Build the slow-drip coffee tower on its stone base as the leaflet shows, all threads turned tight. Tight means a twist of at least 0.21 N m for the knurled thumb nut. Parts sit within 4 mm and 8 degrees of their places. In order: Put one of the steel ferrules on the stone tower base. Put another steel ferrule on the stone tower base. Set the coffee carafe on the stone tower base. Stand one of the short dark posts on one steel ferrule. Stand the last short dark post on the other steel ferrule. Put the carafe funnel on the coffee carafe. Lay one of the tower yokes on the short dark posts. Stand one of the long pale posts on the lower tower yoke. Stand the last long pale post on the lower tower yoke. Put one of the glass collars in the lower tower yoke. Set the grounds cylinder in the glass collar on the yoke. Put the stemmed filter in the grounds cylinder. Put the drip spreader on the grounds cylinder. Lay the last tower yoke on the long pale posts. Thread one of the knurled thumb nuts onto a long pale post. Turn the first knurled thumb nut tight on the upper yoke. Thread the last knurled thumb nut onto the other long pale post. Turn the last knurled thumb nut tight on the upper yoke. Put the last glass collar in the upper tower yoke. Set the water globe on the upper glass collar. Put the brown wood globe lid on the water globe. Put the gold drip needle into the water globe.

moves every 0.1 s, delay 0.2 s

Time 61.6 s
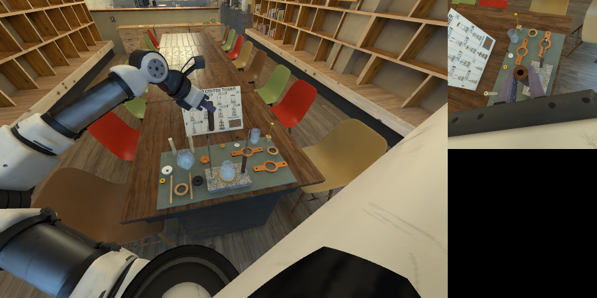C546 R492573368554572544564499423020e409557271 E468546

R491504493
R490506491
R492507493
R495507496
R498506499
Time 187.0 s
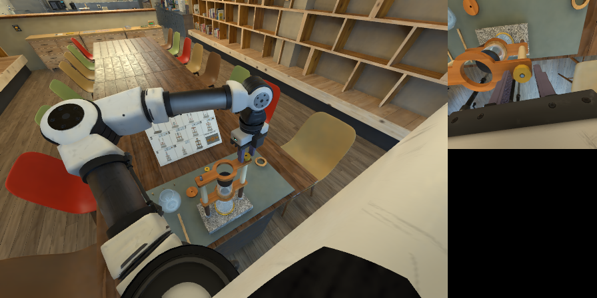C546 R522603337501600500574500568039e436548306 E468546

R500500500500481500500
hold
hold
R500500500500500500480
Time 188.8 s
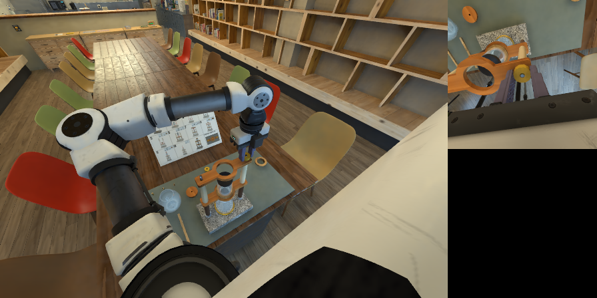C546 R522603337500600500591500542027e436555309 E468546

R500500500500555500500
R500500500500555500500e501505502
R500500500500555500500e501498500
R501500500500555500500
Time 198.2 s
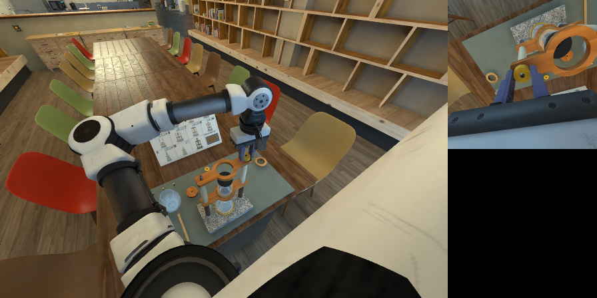C546 R522604337500600500404500471027e436560311 E468546

R500500500500527500500
R500500500500526500500
R501500500500526500500
R501500500500524500500
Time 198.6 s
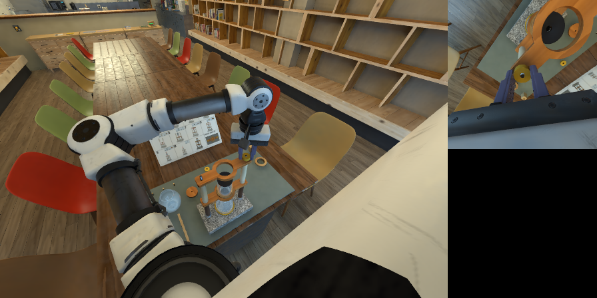C546 R522604337500600500401500514027e436560311 E468546

R501500500500520500500e500499500
R500500500500513500500
R500500500500507500500e499495498
hold
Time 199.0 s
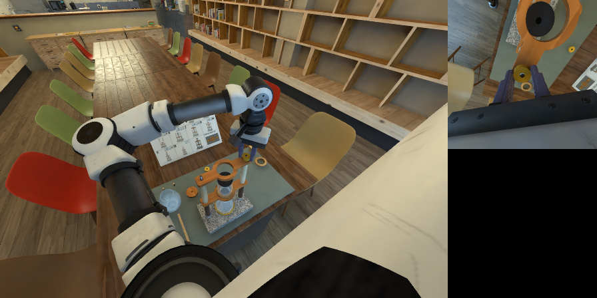C546 R522604337500600500409500542029e436562311 E468546

hold
R500500500500500500512
hold
hold
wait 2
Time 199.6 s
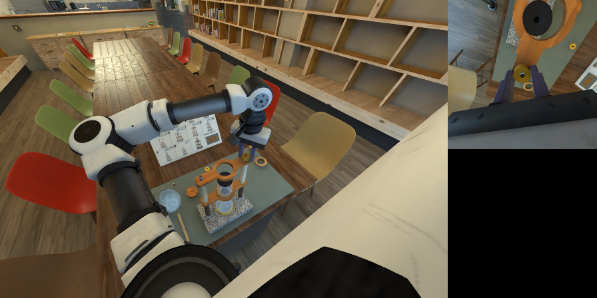C546 R522604337500600500411500545029e436560311 E468546

hold
R500499500
R500490500
R498481503500498500507
R491480514500494500500
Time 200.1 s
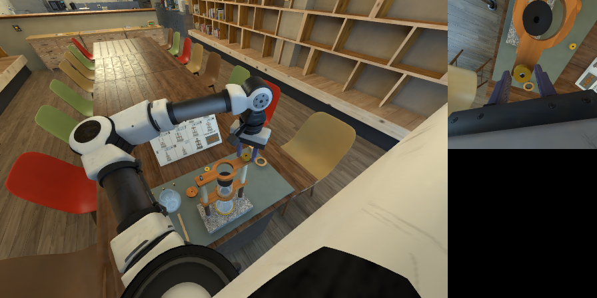C546 R522604337500600500411500545041e436560311 E468546

R483485527500489500500
R477491537500485500500
R474496541500482500500
R474502540500480500500
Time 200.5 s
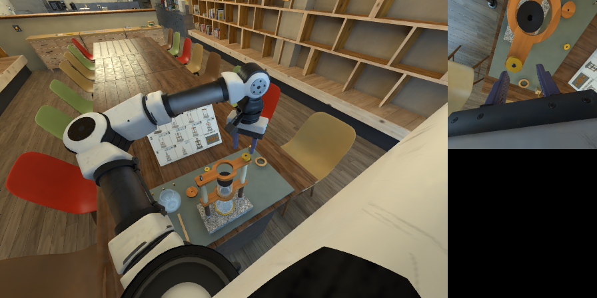C546 R518597342500600500408500538048e435557310 E468546

R474509538501479500500
R476517533501480501500
R478523528500480501500
R481528523500480500500
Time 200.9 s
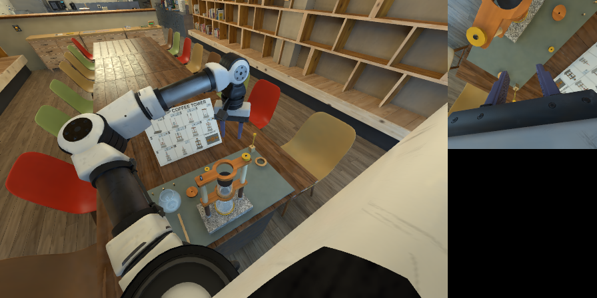C546 R508597359501600500401501512048e434557309 E468546

R482530520501480500500
R483532517501480500500
R484533515501480500500
R486534513500480500500
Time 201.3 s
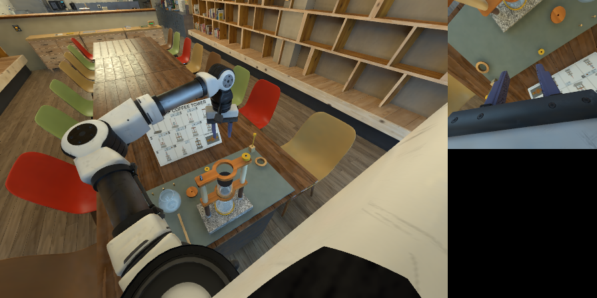C546 R500608369501600500401500483048e433562309 E468546

R487535511500480500500
R487536510500480500500
R487537509501480500500
R487537509501480500500
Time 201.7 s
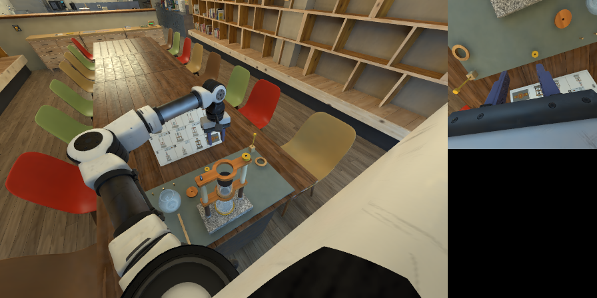C546 R494621374501600500410500456048e431568309 E468546

R487537508500480500500
R487539508500480500500
R488540507500480500500
R488542506501480500500
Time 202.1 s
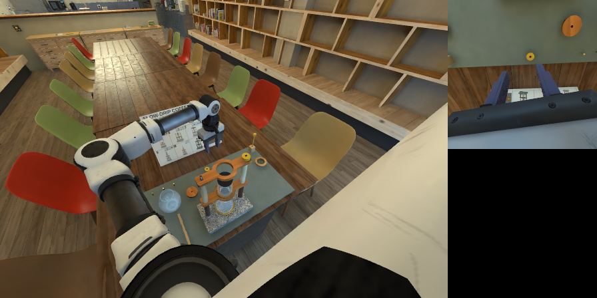C546 R488637378501600500426500432048e430575308 E468546

R487544505501480500500
R487548504500481500500
R487549504500481500500
R490543503500485500500
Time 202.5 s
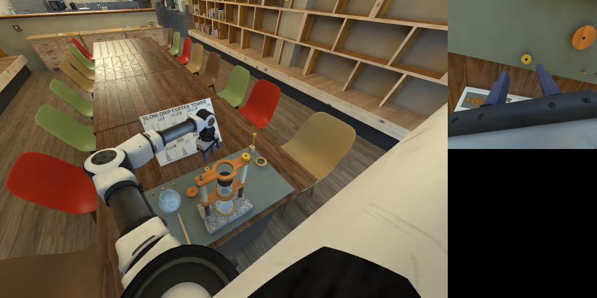C546 R483654381501600500449501414048e430584308 E468546

R492532501500489500500
R496517500
R498506500501498501500
hold
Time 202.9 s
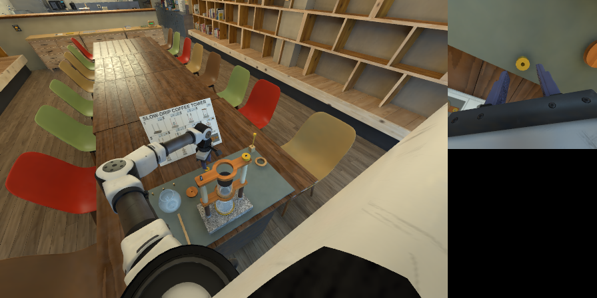C546 R479672382501600500469500405048e431592308 E468546

R500499500500500500500
hold
hold
R501511500
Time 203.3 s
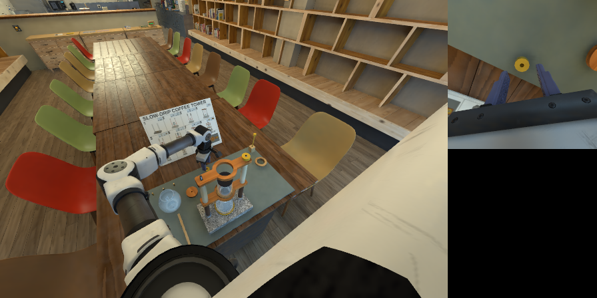C546 R478673382500600500470500404048e431593308 E468546

R501522500
R501525500
R500519501
R500511500
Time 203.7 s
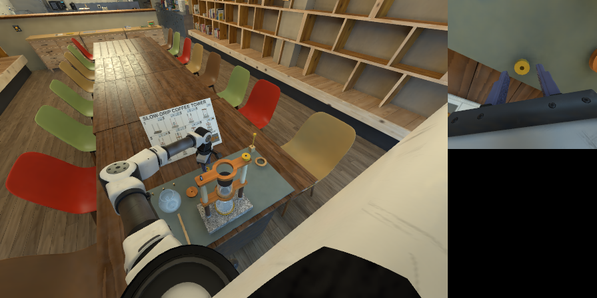C546 R479677382500600500470500404048e431595308 E468546

hold
hold
R500500500500500500460
R500500500500500500460
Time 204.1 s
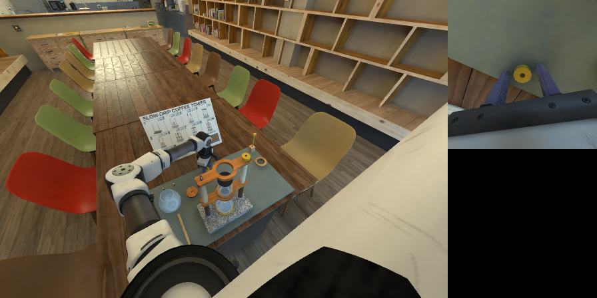C546 R479683382500600500470500405048e433598308 E468546

R500500500500500500460
hold
R500500500500500500466
hold
R500498500
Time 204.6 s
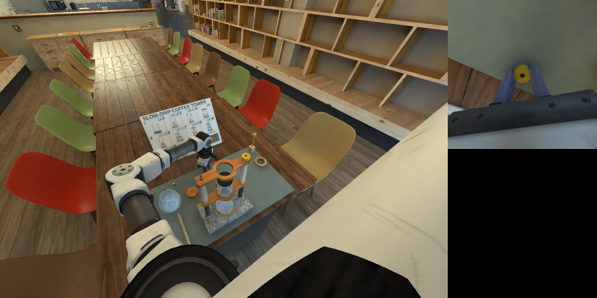C546 R479683382500600500470500405028e433598308 E468546

R500489500500499500500
R500478498500497500500
R501464493500491500500e489485493
R502456488500486500500
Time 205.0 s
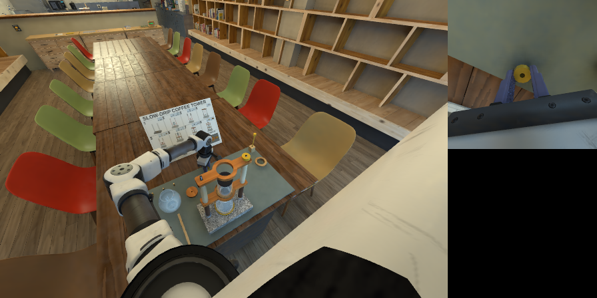C546 R479680382500600500471500404027e432597308 E468546

R502453485500482500500
R502454484500481500500
R502457485499481500500
R502459485499481500500
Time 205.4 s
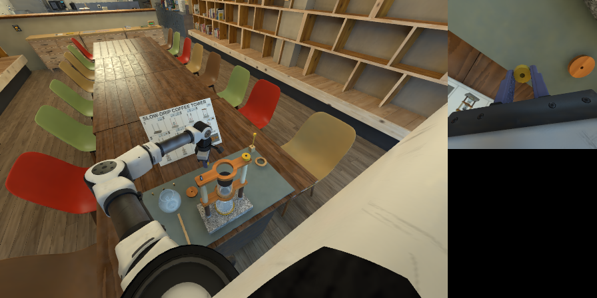C546 R479662377500600501491501400027e427590305 E468546

R502461486499481500500
R502462486500481500500
R502463485500481500500
R502465484500481500500
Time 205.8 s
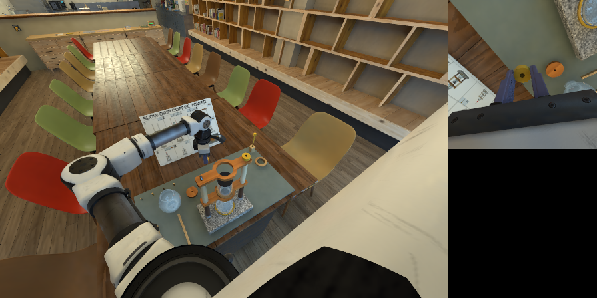C546 R480646371500600500518500402027e423581301 E468546

R502466484500481500500
R502467484500481500500
R502468483499481500500
R502468482499481499500
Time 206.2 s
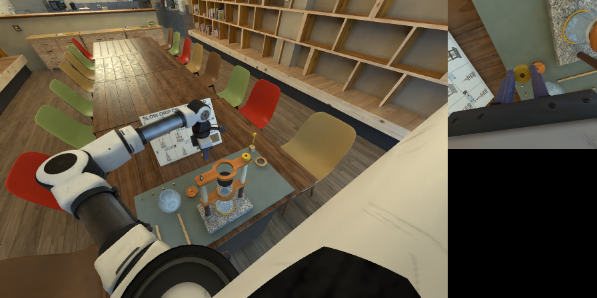C546 R481631365500600501544501410027e420573297 E468546

R502469480500481500500e494486488
R502469479500481500500e494485487
R502470478500481500500
R502471477499481500500
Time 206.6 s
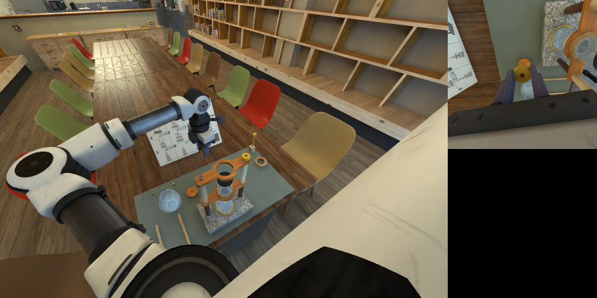C546 R482618357500600501566501425027e418566293 E468546

R502472474499481500500
R502473472499481500500
R502474470500481500500
R502475468500481500500
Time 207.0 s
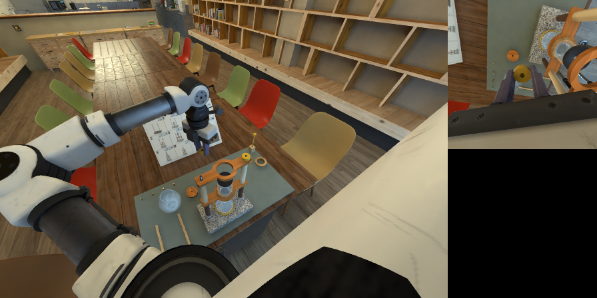C546 R482606347500600500584500446027e416558286 E468546

R502477464500481499500
R502481460499481499500
R502487455499482500500
R501493453499483500500
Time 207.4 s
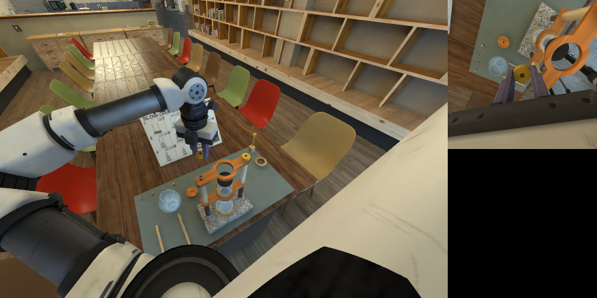C546 R483597333500600501596500470027e414550277 E468546

R501499459500486500500
R500502469499489500500
R500503483
hold
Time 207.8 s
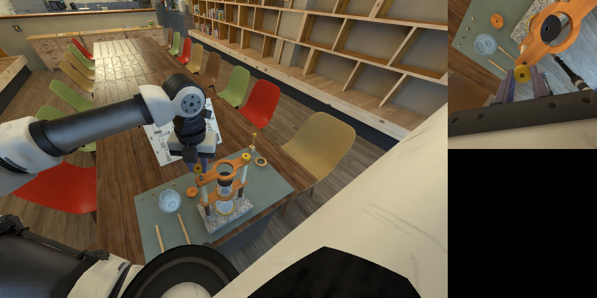C546 R484594316500600501600500492027e411545263 E468546

hold
hold
R501502505
R503504508
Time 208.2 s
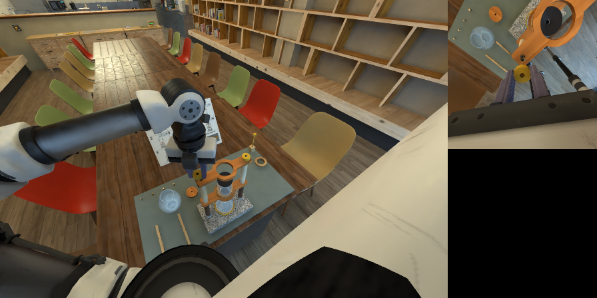C546 R483595313500600500600500495027e410545260 E468546

R503505509
R502506507501500500500
R501507504
R500507501
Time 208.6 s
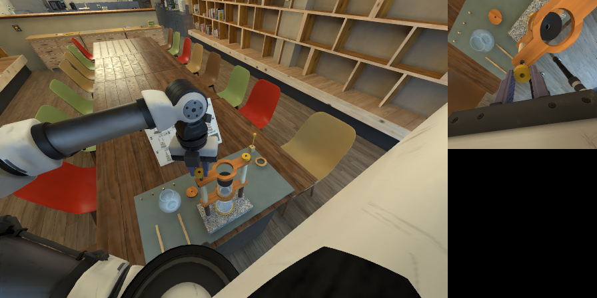C546 R484597315500600500600500495027e411545262 E468546

R500507500
R500509500
R500509500
R500509500
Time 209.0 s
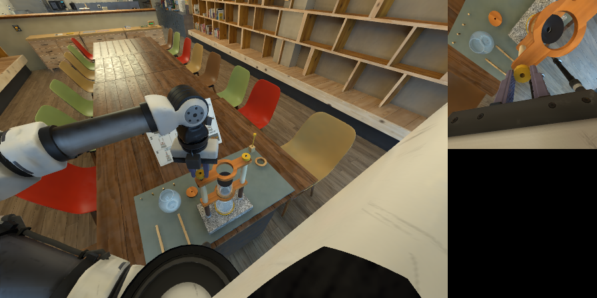C546 R485600316500600501600500495027e411546263 E468546

hold
hold
hold
R500501500500513500500
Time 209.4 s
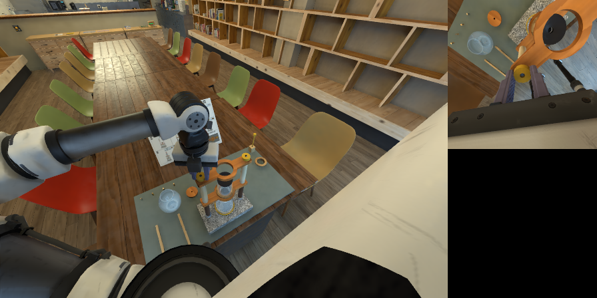C546 R485602316500600501600500495027e410547264 E468546

R500501500500528500500e495519508
R500501500500542500500
R500501500500550500500
R500501500500554500500
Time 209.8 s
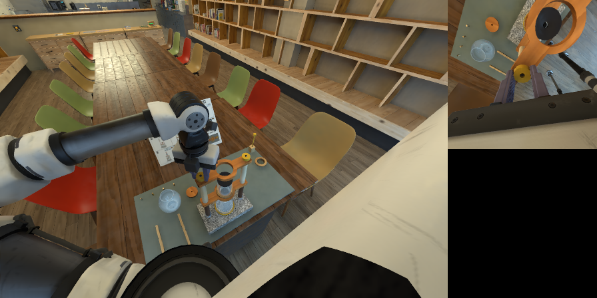C546 R485602316500600501596500471027e410550265 E468546

R500501501500555500500e498514506
R500501501500555500500e499511505
R500501500500555500500e500501500
R500501501500556500500e500506503
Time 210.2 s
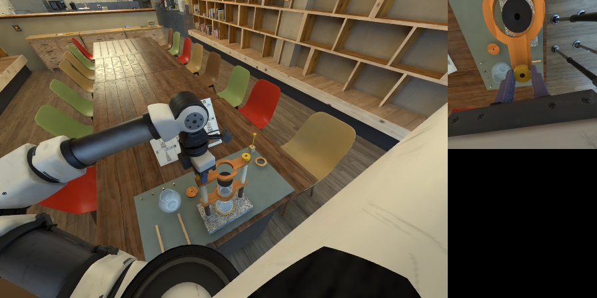C546 R485602316500600501550500413027e408559269 E468546

R500501500500555500500e500499499
R500501501500555500500e500500500
R500501501500555500500e501496499
R500501501500555500500e501503503
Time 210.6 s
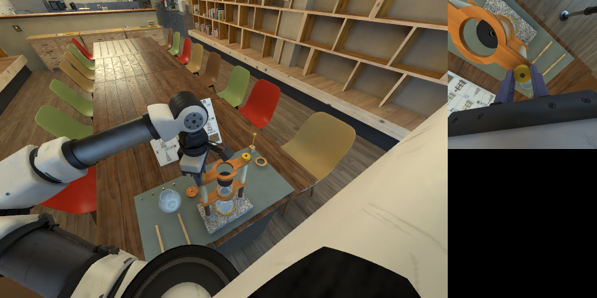C546 R485602316501600501475501403027e408561269 E468546

R500501501500555501500e500500502
R500501501500555500500e501497500
R500501501500555500500e500498499
R500501501500554500500e500500500
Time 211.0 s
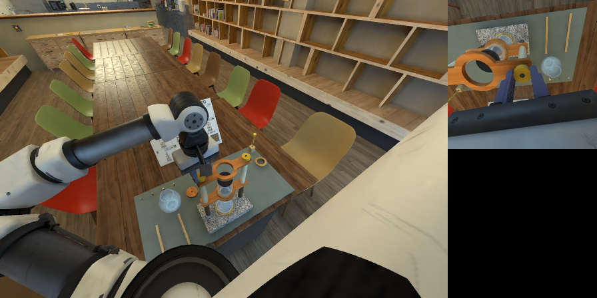C546 R485603316500600500414500449027e408561270 E468546

R500501501500554500500e500504502
R500501501501555500500
R501500501501554500500
R501500501500545500500
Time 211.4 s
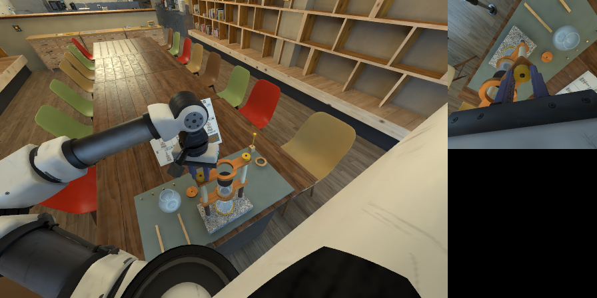C546 R484602316500600500403500522027e408560270 E468546

R501500501500534500500
R501500501501519500500
hold
hold
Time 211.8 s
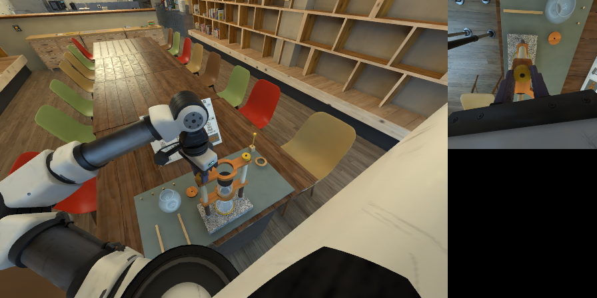C546 R484602316500600500431500572027e408568274 E468546

hold
R501501501500500500512
hold
hold
hold
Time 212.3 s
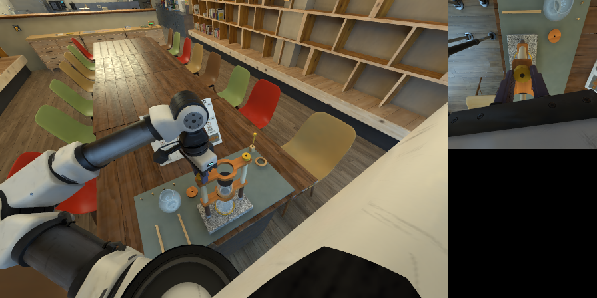C546 R485602316500600500433500574028e408569274 E468546

R499499500501492500500e500493496
R499499500501479500500
R500500500500465500500
R500501499500454500500
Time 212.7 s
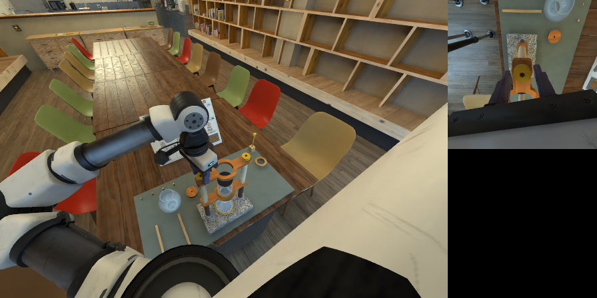C546 R485603316500600501428500569039e408569274 E468546

R500500500500448500500
R500499500500445500500e502470486
R500500500500445499500
R500500500500445499500
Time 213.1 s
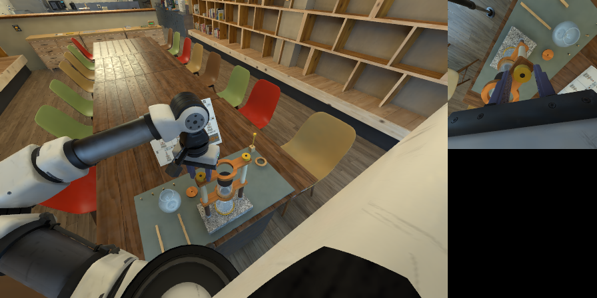C546 R485603316500600501401500511039e408560270 E468546

R500500500500445500500
R500500500500445500500e503485493
R500500500500445500500e500496497
R500500500500446499500e499502499
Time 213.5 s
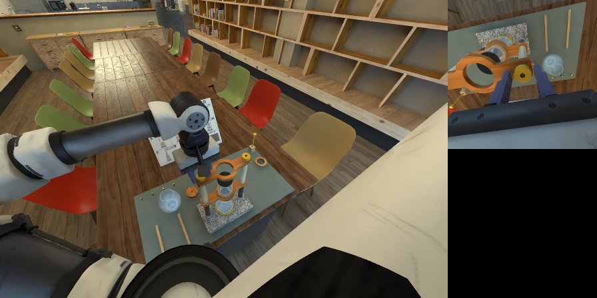C546 R485603316500600500422500438039e410549265 E468546

R499500500500445500500e499503500
R500500500500445500500e500500499
R500500500500445500500e500501501
R500500500500445500500e500501501
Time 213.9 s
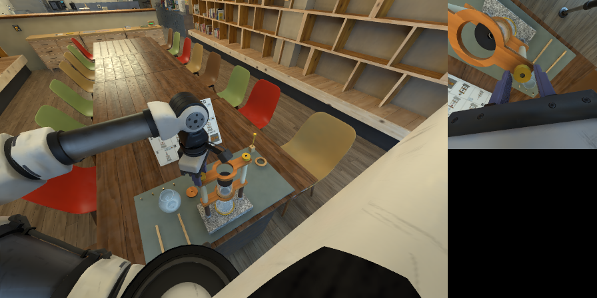C546 R484603316500600500487500401039e410548264 E468546

R500500500500445500500e500500500
R500500500500445500500e501497498
R500499500500445500500e501495497
R500500500500445500500e500500500
